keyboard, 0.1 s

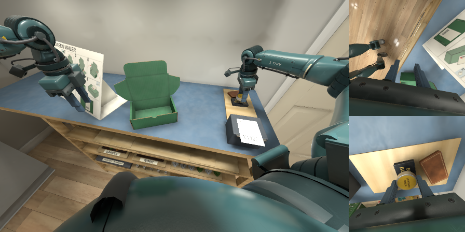R 363 374 508, 20 98 -3, 14 0 99, 50. L -324 267 319, 0 100 1, -6 -1 100, 39. Base. Head -22 46. Camera 431, 0 72 70, 100 0 0

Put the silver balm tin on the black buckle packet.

R> d1 f4 x8
